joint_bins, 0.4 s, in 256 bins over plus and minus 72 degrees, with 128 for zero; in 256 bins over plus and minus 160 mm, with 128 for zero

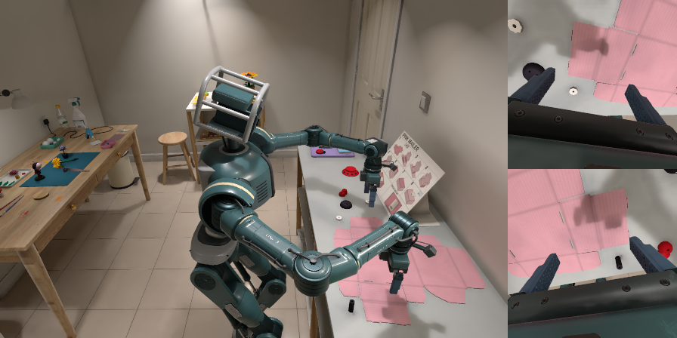R joints 82 40 -79 80 88 -91 40, 541 -215 140, 0 10 -99, 1 -99 -10, 110. L joints 81 38 -78 80 87 -92 42, 539 199 140, -1 -11 -99, 0 -99 11, 110. Torso joints 379. Base. Camera 277 -982 935, -16 86 -49, 99 15 -5

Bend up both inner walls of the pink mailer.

129 128 128 128 129 127 128 255 132 126 124 127 131 128 129 255 123 128 128 128
